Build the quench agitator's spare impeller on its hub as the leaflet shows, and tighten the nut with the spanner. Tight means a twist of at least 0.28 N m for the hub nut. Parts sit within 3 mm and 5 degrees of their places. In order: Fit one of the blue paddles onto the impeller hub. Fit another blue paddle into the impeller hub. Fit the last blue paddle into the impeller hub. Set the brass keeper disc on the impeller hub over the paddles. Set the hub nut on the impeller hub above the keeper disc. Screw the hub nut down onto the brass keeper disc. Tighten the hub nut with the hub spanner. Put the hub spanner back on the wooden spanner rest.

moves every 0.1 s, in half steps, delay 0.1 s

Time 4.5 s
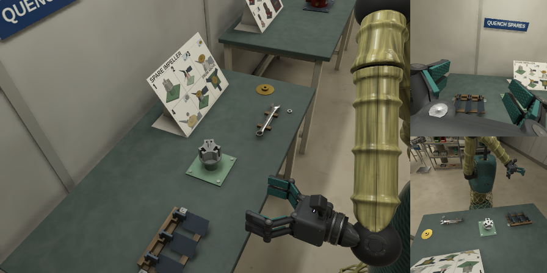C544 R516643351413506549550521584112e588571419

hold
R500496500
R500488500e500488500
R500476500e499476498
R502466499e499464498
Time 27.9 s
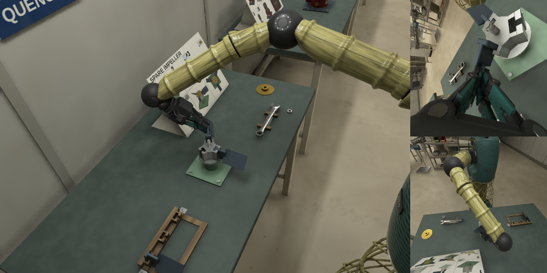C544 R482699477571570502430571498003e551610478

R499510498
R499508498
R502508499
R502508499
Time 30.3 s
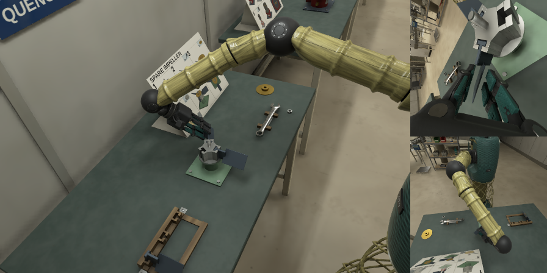C544 R479702477571570502430571498026e548614475

R473408489502504503500
R483402471506514508500
R488424443511528517503e520430501
R488468411515544526503
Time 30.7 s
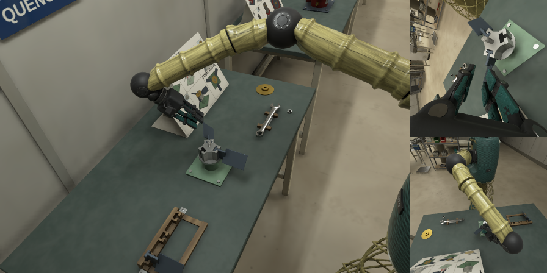C544 R475685473568574499427568505026e549607474

R487502388516558530500
R487514381514566532500
R487516381509570528500
R486516379503572527500e529460514
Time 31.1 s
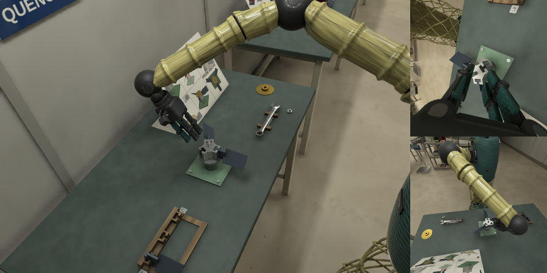C544 R472685450547587485424548544029e555594476

R485516378498574523500e530468516
R486516379493574519500e530492530
R487516381487574516500e528516541
R485518382483574514500e523522538
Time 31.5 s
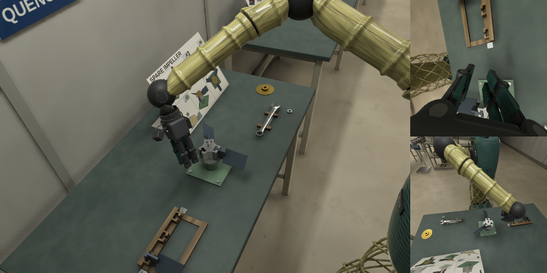C544 R468689421516592464456540581029e561589481

R487516381478574510500e517528532
R486514376473572506500e510524522
R488514378467570505500e500522510
R486516379463568503500e492530506
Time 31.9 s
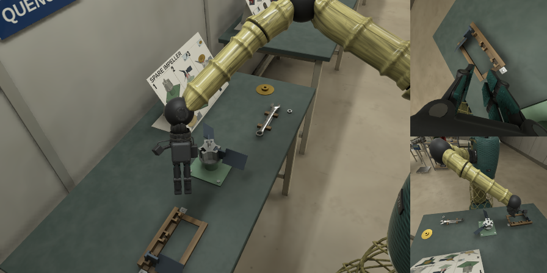C544 R465692398491586449493551586029e563592485

R486522386461560500500
R485534396463550499500e471546489
R485550414472536497500e463552481
R486564437482522498500e462550475
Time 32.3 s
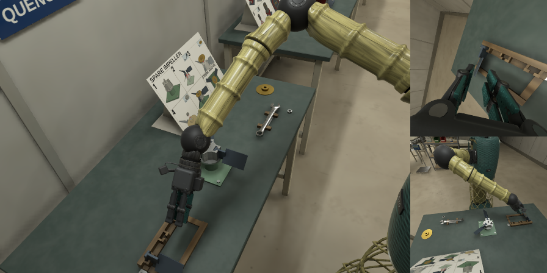C544 R461699373467570437528571564029e557601482

R488566457490510500500e464548476
R491556472e474542484
R494536485e482530488
R497516495e495510496
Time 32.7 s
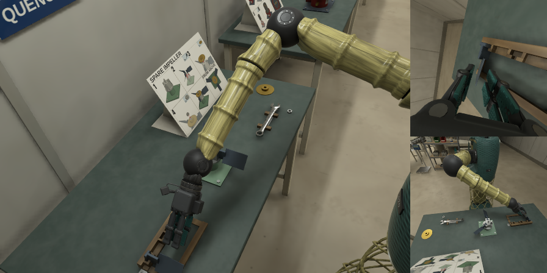C544 R459711367465567435531574560029e551609477

Re500500500
hold
hold
R502502499
hold
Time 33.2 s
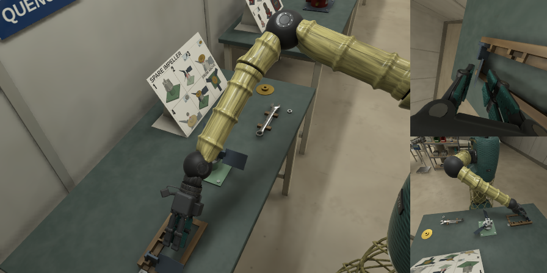C544 R459711367465567435530574560029e550610477

R502502499
R500502500
R500502500
hold
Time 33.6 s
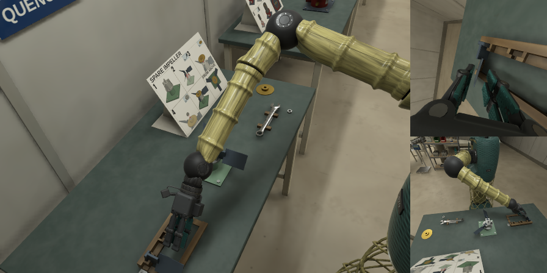C544 R459712367465567435530574560029e550610477

hold
R496508491
R489518481
R487526473
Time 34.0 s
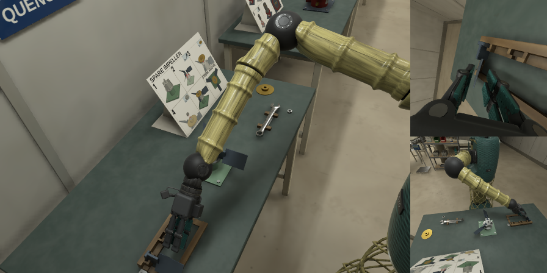C544 R459713365465567435530574560029e550610477

R483528471
R485530471
R485528471
R486524476
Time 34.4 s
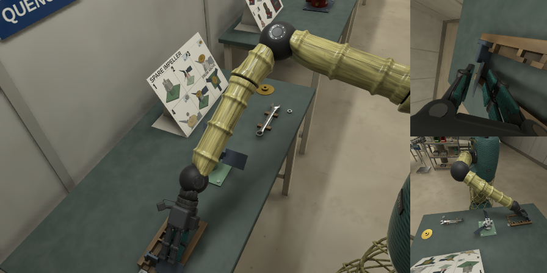C544 R455719360465567435530574560029e545615471

R491520480501502502471
R493510490
hold
hold
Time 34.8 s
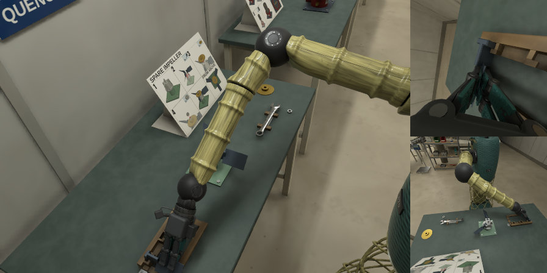C544 R453723356464567436530574560002e541617467

R500496500
R500480500
R500458500
R503440501
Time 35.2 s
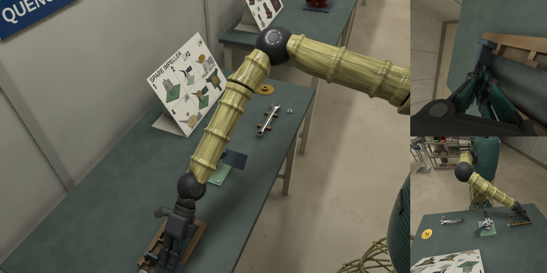C544 R453719356464567436531574560003e542614467

R502430503502496503500
R502432513515484514500e515432497
R503440527531470528500e517412486
R507448536545456537500
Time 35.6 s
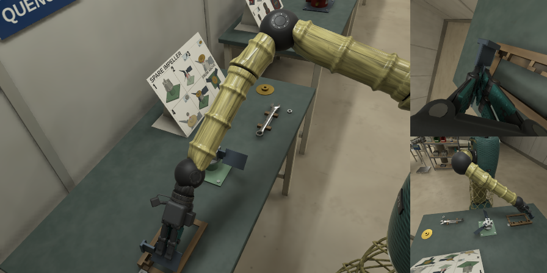C544 R454705359464571439516569571003e545600466

R509456545554446543500
R508458550559440545500
R509460552561438541500
R510460551562434538500e525426476
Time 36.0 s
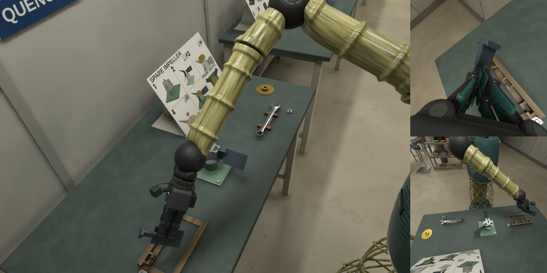C544 R456696369463581456464531588003e550582462

R509460552562432535500e527434482
R509460552562432531500e525448490
R508460555563430525500e524456493
R508464555562428521500e523462494
